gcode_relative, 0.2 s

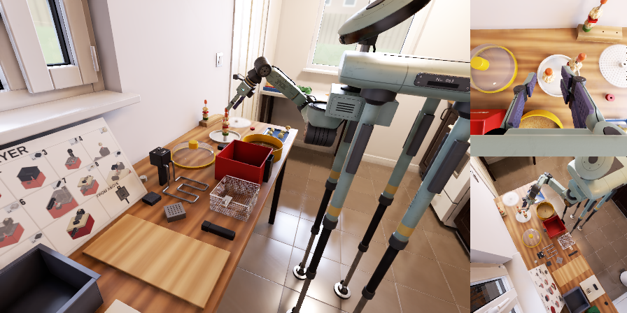R 668 -148 212, 56 -1 -83, -3 -100 -1, 45. Base. Camera 248 925 546, 29 -83 -48, -93 -37 7

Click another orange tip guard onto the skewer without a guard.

G91 G1 X-23.3 Y0.2 Z32.3
